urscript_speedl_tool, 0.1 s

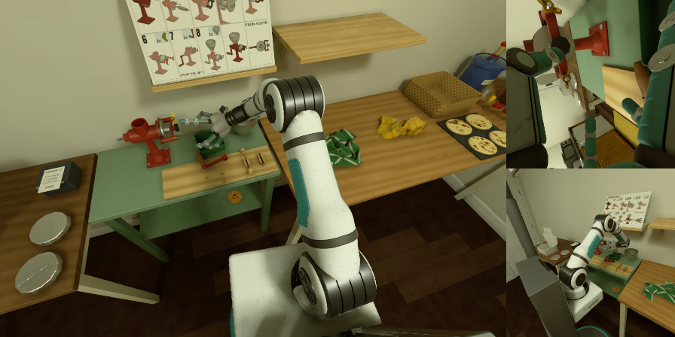R -227 641 639, -88 48 -8, 34 48 -81, 103, tips 0 -64 147, 111 -36 131, 33 46 147, -35 47 147, -111 -36 131. Base. Head -9 54. Camera 789, 0 81 59, 100 0 0

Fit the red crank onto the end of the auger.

speedl(in_tool([-0.002, 0.048, -0.015, -0.24, -0.07, -0.70]), a=5)
rq_move(118)
set_thumb([0.000, 0.022, 0.000])
set_index([0.000, 0.000, 0.000])
set_middle([-0.021, -0.036, 0.000])
set_ring([0.018, -0.027, 0.000])
set_little([0.000, 0.000, 0.000])
set_base([0.000, 0.000, 0.00])
set_head([0.00, 0.00])
